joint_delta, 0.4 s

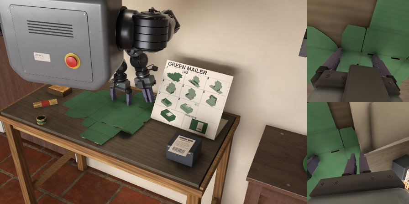R joints 79 1 -126 58 -71 6 -12, 504 -134 100, -9 -29 -95, -28 -91 31, 14. L joints 43 -7 -29 30 -40 -66 45, 565 39 30, 0 -1 -100, -32 -95 1, 93. Torso joints 572. Base. Camera -844 -468 927, 83 19 -52, 24 -97 2

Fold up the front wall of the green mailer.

R502510502515501494504486 L493501490493515509499501 T499 B500500500
